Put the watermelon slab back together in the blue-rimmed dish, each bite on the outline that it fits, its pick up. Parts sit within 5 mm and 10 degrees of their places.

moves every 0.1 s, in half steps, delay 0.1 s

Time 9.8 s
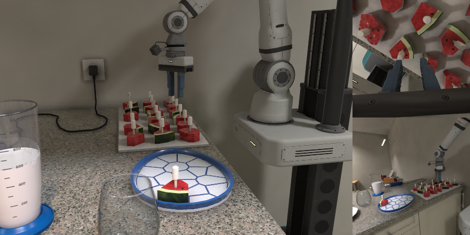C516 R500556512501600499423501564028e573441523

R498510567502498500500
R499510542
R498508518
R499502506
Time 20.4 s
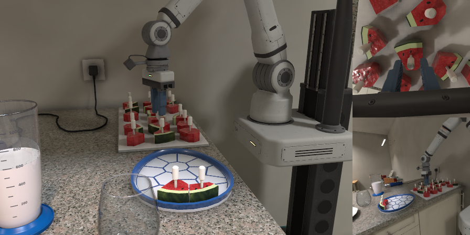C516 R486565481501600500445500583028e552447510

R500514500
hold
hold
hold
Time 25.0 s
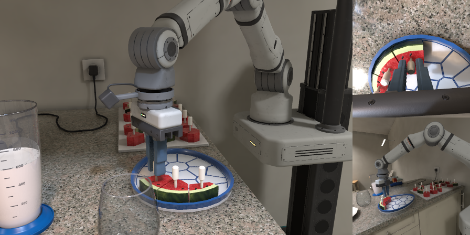C516 R488568391500600501445499583022e540478461

hold
hold
R500468500
R499440506
R492434535
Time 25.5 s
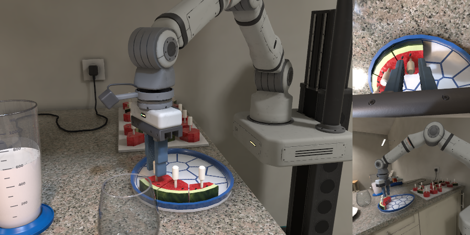C516 R488564391500600501445499583022e541476463

R485450570500500500506
R478472595
R475488606
R475500610
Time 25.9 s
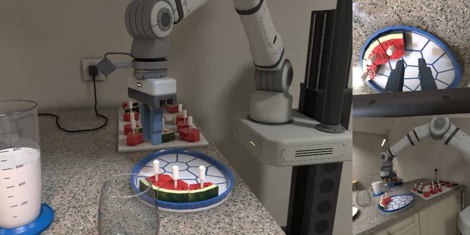C516 R485555406499600501445499583028e542465475

R475500610
R475500608
R475498608
R475500608
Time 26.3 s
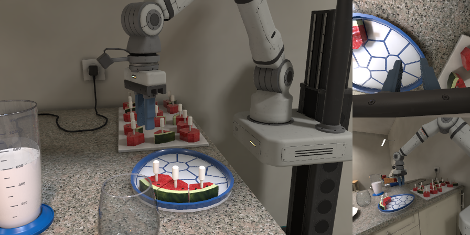C516 R480555429500600500445499583028e543458488

R475500610500500500500
R475500608
R475498608
R475498608
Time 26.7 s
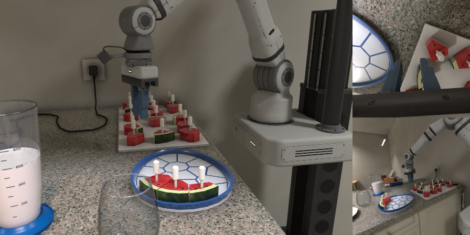C516 R475555449500600500445500583028e544454496

R475500610
R475500610
R475500608
R475500608
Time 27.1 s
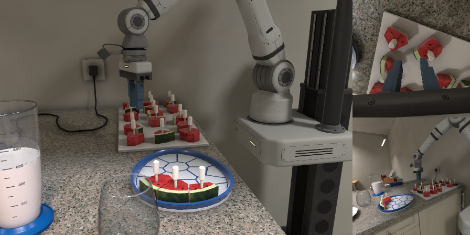C516 R470555475500600500445500583028e544451508

R475500608502498500500
R475502608
R475504608
R476506602
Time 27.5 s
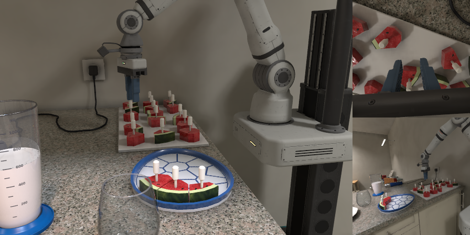C516 R465555498500600500444500583028e543450516

R479508591
R484510566
R491512541
R496508519
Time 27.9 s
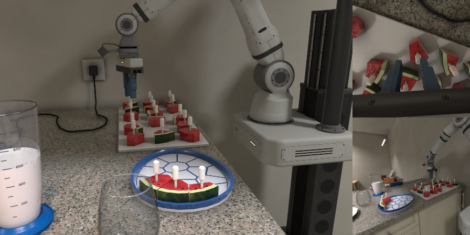C516 R461557514500600500444500583028e540451521

hold
hold
hold
R500514500
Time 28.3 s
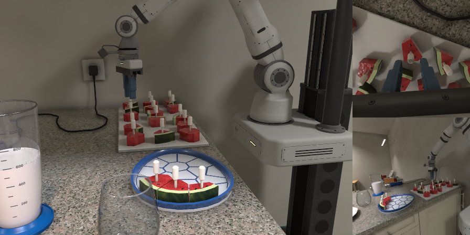C516 R460558516500600500444500583028e540451521

R500528500
R500538500
R500538500500500498481
R500528500
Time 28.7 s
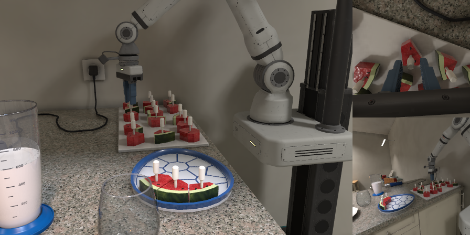C516 R460565516501600500444500583028e536453521

R500514500
hold
hold
hold
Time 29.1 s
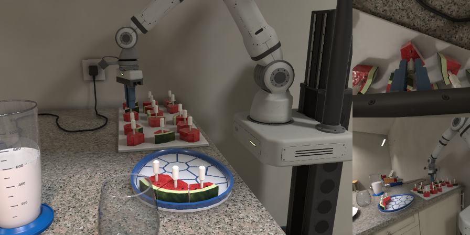C516 R460567516501600500444501583011e535454521

hold
R500498500500500502497
hold
hold
R500500500
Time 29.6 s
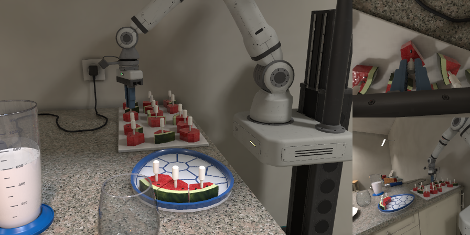C516 R460567516500600500444500583011e536454521

hold
R502490500
R502472498
R504446487500502500500
R512424468500504500500
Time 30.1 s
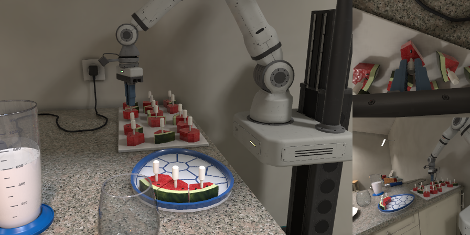C516 R461561515500600500445500583011e539452521

R523424445500504500500
R533438421500506500500
R537460407500508498500
R540478398498510500500
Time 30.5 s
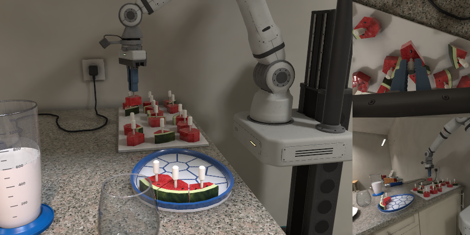C516 R467548500500600501448500586011e548448517

R542490396498510500500
R542494396498510500500
R542498396500510498500
R541500394500510500500
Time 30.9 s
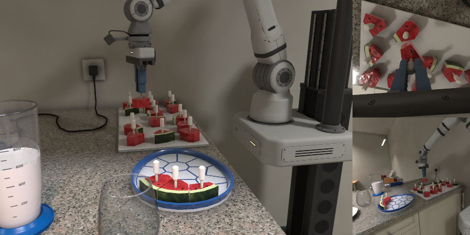C516 R475547478500600501455500589011e552447511

R541502394498508500500
R542500396498508500500
R542500396498510500500
R542500396500510500500
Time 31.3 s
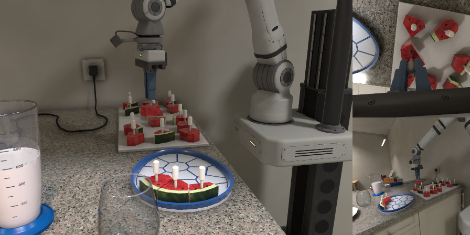C516 R483547459500600501460499592011e553448505

R542500396500510498500
R542500396498510498500
R542500396498510500500
R542498396498508500500
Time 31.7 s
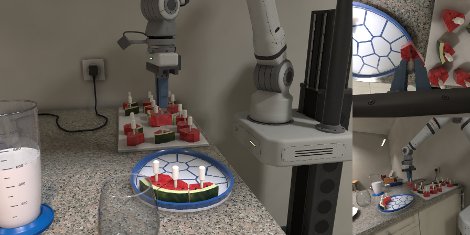C516 R492547434500600501468499595011e554451494

R542502396500508500500
R542504396500510500500
R542510396500510500500
R540514398498508500500
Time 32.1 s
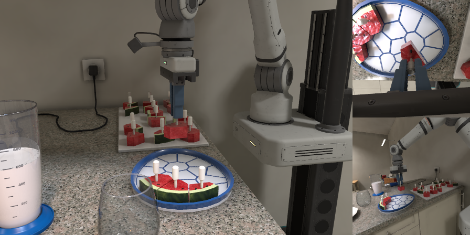C516 R501548412499600501475498597011e553456481

R537526405498508500500
R534538415
R525544439500504498500
R512540466
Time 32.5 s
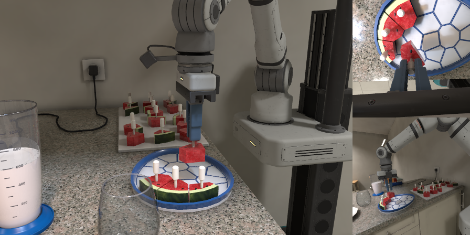C516 R508555394500600501479498598011e553464469

R505528489498500500500
R502512498
hold
hold
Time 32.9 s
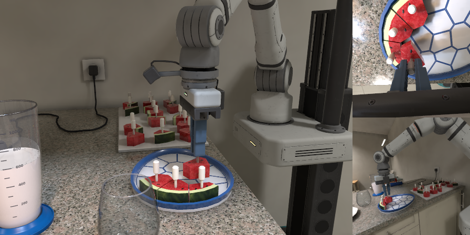C516 R508559393499600501479499598011e552466467

hold
R500506502
R500512500
R498524498
R498530498
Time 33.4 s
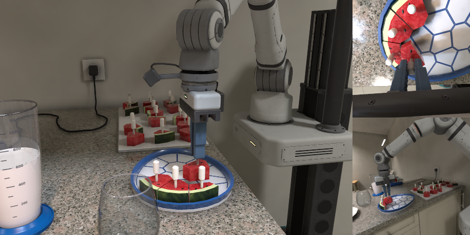C516 R508561393499600501479499598011e552466467

R500532498
R500524496
R500516498
R500510500
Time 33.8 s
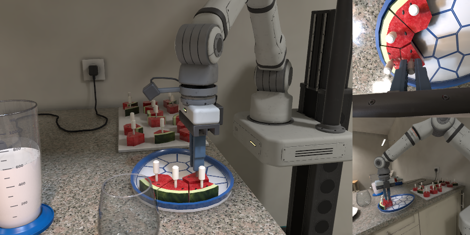C516 R508567392499600501479499598011e551468465

hold
R500502500500500500511
hold
hold
hold
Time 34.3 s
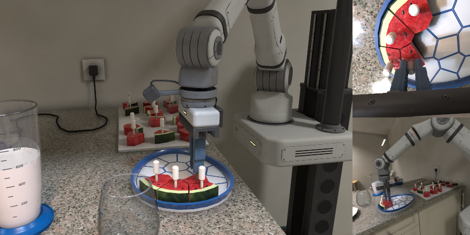C516 R508567392500600501479499598015e551469464

hold
hold
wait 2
R500466500
R499434506
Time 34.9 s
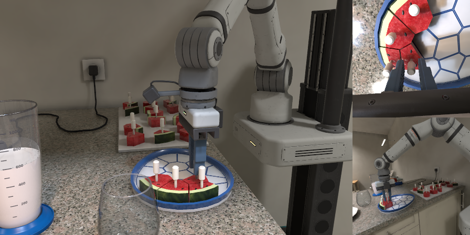C516 R508567392500600501479499598022e551468465

R491424537500506500500
R481440573500512500506
R472462598500516500500
R469482609500520500500
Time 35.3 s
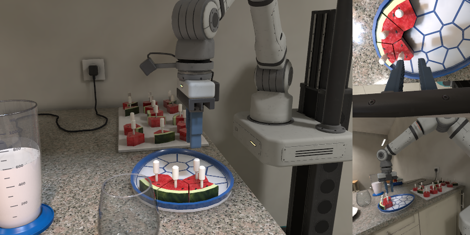C516 R506555400499600500483499598022e553462473

R470496613502522500500
R470500615502522498500
R470500615500522498500
R468500613500522500500
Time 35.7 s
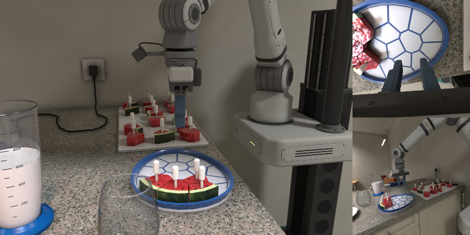C516 R499552426500600500500500600028e554452490

R468504613502522500500
R469508611502522500500
R471512606502518500500
R474516596500514500500
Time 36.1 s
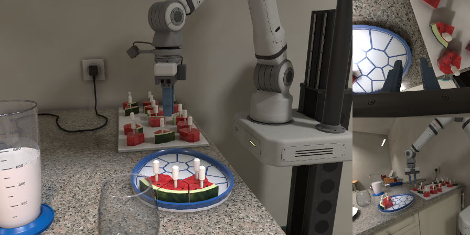C516 R493554450501600500516500599028e555448501

R482520567500510500500
R489522538
R496514515
hold
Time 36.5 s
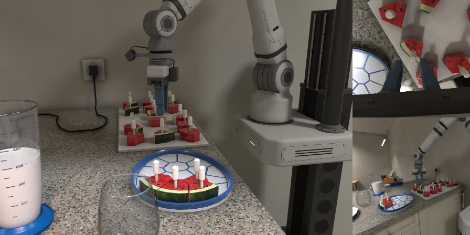C516 R489557462501600500521500598028e554448504

hold
hold
hold
hold
R500514500
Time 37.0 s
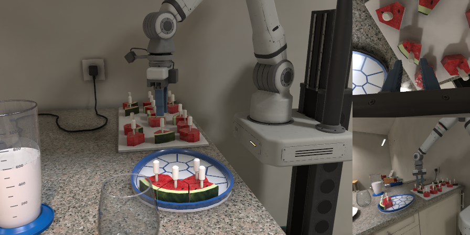C516 R489558462501600500521500598028e554448504

R500528500
R500538500
R500538500500500500481
R500528502
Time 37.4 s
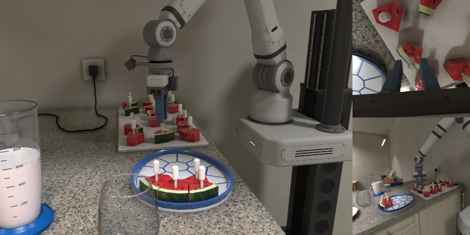C516 R489565462501600500521500598028e551449502

R500514500
hold
hold
hold
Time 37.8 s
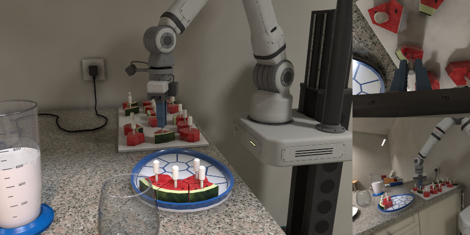C516 R489567462501600500521500598011e550450502

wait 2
R500480500
R501458496500498500500
R511434478500492500500
R521422457500486500500
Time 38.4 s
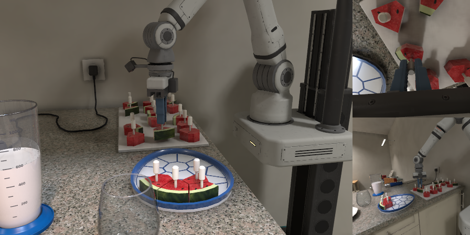C516 R489561461501600500520500598011e554448503

R532430430500478500500
R540448412500472500500
R544472400500470500500
R548486395500470500500
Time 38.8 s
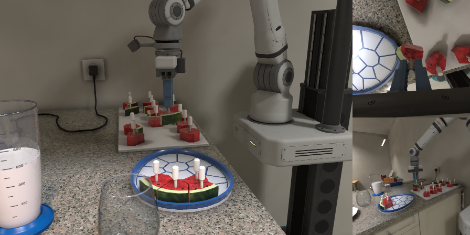C516 R496548446500600500503500600011e558448500

R548494395500470500500
R548498395500470500500
R548504395500470498500
R548508395498470498500
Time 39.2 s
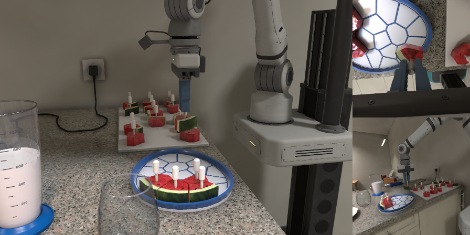C516 R506547424500600501481499598011e558451489

R546512396498470500500
R544518400500472500500
R541532410500476500500
R533544423498482498500
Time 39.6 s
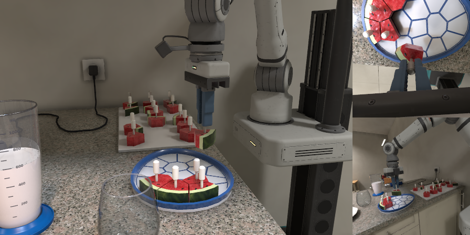C516 R515550402500600501461499592011e558458475

R522544453498490500500
R509536479500496500500
R503520494
hold
